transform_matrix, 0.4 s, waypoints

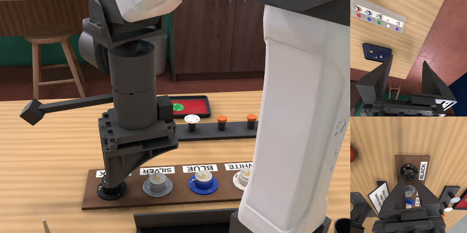R 276 -126 837, 0 0 -100, 99 14 0, 27. L 395 296 913, 3 0 -100, -4 100 0, 75. Camera -127 -162 1194, 83 -12 -54, -15 -99 -1
right matrix: -0.138 0.990 -0.003 0.276 0.990 0.138 0.004 -0.126 0.005 -0.002 -1.000 0.837; gripper: 0.027
left matrix: -0.999 -0.037 0.025 0.395 -0.037 0.999 -0.004 0.296 -0.025 -0.005 -1.000 0.913; gripper: 0.075

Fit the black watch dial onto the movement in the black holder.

right matrix: -0.143 0.990 0.003 0.277 0.990 0.143 0.002 -0.126 0.002 0.003 -1.000 0.835; gripper: 0.026
